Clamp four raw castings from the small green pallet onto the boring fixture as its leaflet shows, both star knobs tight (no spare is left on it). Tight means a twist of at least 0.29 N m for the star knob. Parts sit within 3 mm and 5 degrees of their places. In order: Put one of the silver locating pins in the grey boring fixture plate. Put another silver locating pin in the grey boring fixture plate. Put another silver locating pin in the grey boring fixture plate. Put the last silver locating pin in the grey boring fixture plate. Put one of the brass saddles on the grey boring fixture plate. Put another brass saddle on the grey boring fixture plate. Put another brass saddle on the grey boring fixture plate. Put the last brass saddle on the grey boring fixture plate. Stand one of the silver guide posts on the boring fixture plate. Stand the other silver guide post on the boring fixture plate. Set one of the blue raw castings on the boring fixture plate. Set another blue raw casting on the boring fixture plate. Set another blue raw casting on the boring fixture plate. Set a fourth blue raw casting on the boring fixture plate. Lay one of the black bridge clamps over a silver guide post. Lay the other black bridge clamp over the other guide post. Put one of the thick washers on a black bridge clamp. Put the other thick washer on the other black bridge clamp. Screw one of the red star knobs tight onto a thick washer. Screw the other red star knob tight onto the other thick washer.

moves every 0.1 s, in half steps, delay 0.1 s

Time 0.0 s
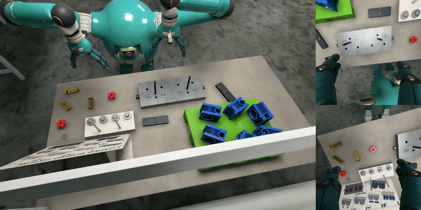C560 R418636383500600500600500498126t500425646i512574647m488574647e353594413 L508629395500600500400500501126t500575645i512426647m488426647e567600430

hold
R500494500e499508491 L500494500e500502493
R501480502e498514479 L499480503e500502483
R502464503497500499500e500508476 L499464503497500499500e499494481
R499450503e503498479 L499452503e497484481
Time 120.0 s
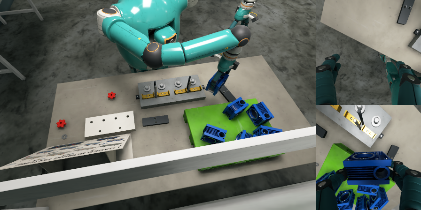C560 R567651373500600500564500577078t500451645i512546647m488546646e494607365 L607649457501600500417501444126t500575645i512426647m488426647e605589531

R482524548500464500500
R480524545502464499500
R476526543503462501500
R473526542500462500500
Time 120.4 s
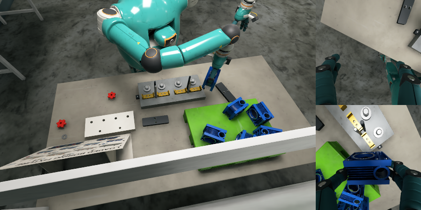C560 R562657383500600500540500592078t500451645i512546647m488546646e493611364 L607649457501600500417501444126t500575645i512426647m488426647e605589531

R472528541500462500500
R470530537500462500500
R467530534501462502500
R468532531501464502500e486514490
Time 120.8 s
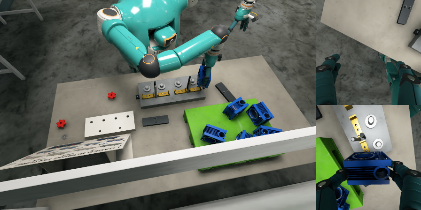C560 R556664391500600500511500599078t500451645i512546647m488546646e490616361 L607649457501600500417501444126t500575645i512426647m488426647e605589531

R470534527500466500500
R479532519500470500500
R488526511500476500500
R494516506
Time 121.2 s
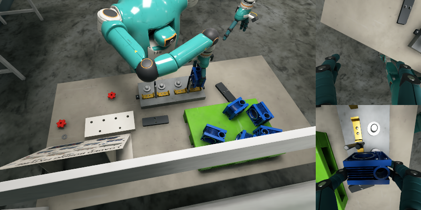C560 R550671396500600500487500599078t500451645i512546647m488546646e487620359 L607649457501600500417501444126t500575645i512426647m488426647e605589531

hold
hold
hold
R493504497500498500500
R489510495
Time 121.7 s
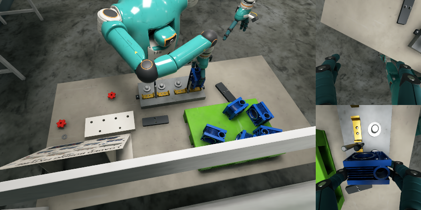C560 R550672397500600500484500599078t500451645i512546647m488546646e487621359 L607649457501600500417501444126t500575645i512426647m488426647e605589531

R491512497500498500500
R497508499
R500508500
R500512500
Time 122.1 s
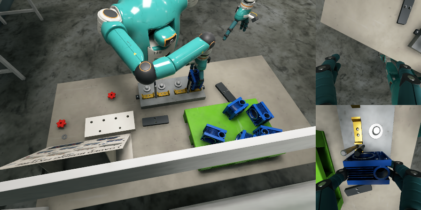C560 R548675396500600500483500598078t500451645i512546647m488546646e485623359 L607649457501600500417501444126t500575645i512426647m488426647e605589531

R500518500
R500520500
R498514501
hold
